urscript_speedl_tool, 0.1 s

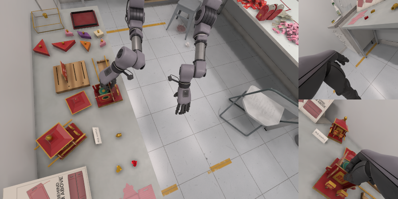R -150 673 381, -4 100 2, -91 -2 -42, 0, tips 15 41 125, 21 56 125, 5 55 125, -12 42 56, -28 39 51. L 251 756 333, 0 100 0, -9 0 100, 96, tips 15 12 123, 26 -105 124, 5 -106 125, -16 -106 122, -40 -102 103. Base. Camera 1570, 9 90 42, 99 -10 0

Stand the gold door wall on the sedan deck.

speedl(in_tool([0.000, 0.000, 0.000, 0.00, 0.00, 0.00]), a=5) # right
rq_move(248) # right
set_thumb([-0.002, -0.012, 0.002]) # right
set_index([0.000, 0.000, 0.000]) # right
set_middle([0.000, 0.000, 0.000]) # right
set_ring([0.000, 0.000, 0.000]) # right
set_little([0.000, 0.000, 0.000]) # right
speedl(in_tool([0.000, 0.000, 0.000, 0.00, 0.00, 0.00]), a=5) # left
rq_move(0) # left
set_thumb([0.000, 0.000, 0.000]) # left
set_index([0.000, 0.000, 0.000]) # left
set_middle([0.000, 0.000, 0.000]) # left
set_ring([0.000, 0.000, 0.000]) # left
set_little([0.000, 0.000, 0.000]) # left
set_base([0.000, 0.000, 0.00])
